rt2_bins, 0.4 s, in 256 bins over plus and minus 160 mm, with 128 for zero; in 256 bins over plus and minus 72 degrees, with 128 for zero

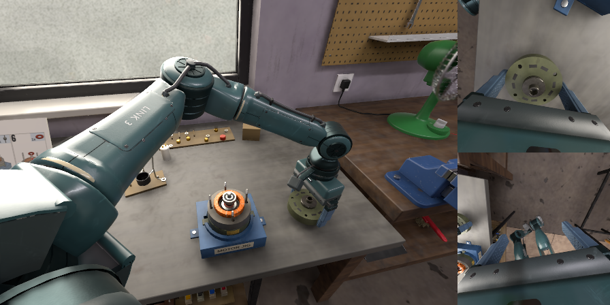R 351 -261 233, 0 0 -100, -37 -93 0, 110. L 502 63 32, 1 0 -100, 59 81 0, 99. Base. Camera 102 48 473, 66 44 -61, 55 -83 0

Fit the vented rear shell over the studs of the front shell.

0 128 128 128 128 128 128 0 100 156 187 128 129 143 48 128 128 128
